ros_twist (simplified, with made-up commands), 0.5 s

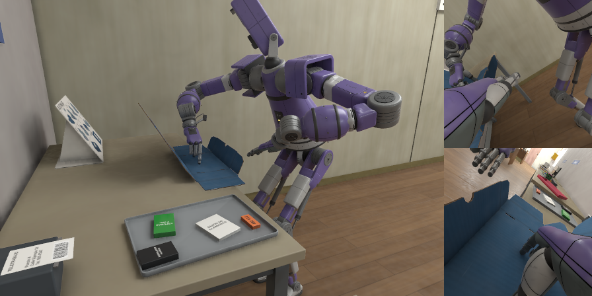R 423 -119 816, 1 0 -100, 29 96 0, 59, tips 13 -4 124, 14 97 125, 7 43 69, -10 42 61. L 275 190 828, -1 -10 -99, 9 99 -11, 29, tips 56 -104 74, 27 -143 97, 5 -153 102, -18 -145 97. Base. Camera 1020 979 1230, -53 -80 -29, -83 56 -1

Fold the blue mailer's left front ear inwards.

right_twist: {linear: {x: 0.000, y: 0.000, z: 0.000}, angular: {x: 0.00, y: 0.00, z: 0.00}}
right_gripper: {position: 0.044}
right_thumb: {thumb_x: 0.000, thumb_y: 0.000, thumb_z: 0.000}
right_index: {index_x: 0.000, index_y: 0.000, index_z: 0.000}
right_middle: {middle_x: 0.000, middle_y: 0.000, middle_z: 0.000}
right_ring: {ring_x: 0.000, ring_y: 0.000, ring_z: 0.000}
left_twist: {linear: {x: 0.000, y: 0.000, z: 0.000}, angular: {x: 0.00, y: 0.00, z: 0.00}}
left_gripper: {position: 0.063}
left_thumb: {thumb_x: -0.075, thumb_y: 0.229, thumb_z: 0.098}
left_index: {index_x: -0.023, index_y: 0.073, index_z: 0.053}
left_middle: {middle_x: 0.003, middle_y: 0.218, middle_z: -0.055}
left_ring: {ring_x: 0.017, ring_y: 0.211, ring_z: -0.058}
cmd_vel: {linear: {x: 0.000, y: 0.000}, angular: {z: 0.000}}
